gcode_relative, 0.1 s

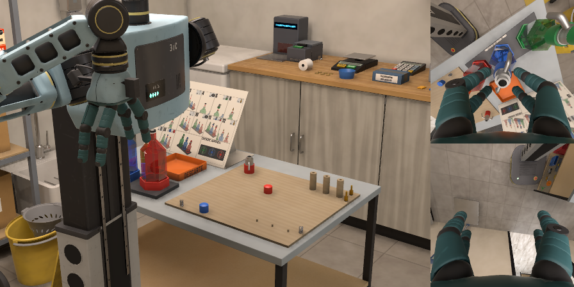R 239 -341 485, 0 0 -100, 0 100 0, 112, tips 19 -66 131, 19 66 131, -19 66 131, -19 -66 131. L -363 451 262, 0 0 -100, -77 64 0, 35, tips 19 26 132, 19 -26 131, -19 -26 131, -19 26 131. Base. Camera 880 -1137 839, -46 82 -33, 88 48 -1

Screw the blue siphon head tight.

T2 G91 G1 X-0.1 Y-0.1 Z0.3 A0.1 B0.0 C6.8 S35.9
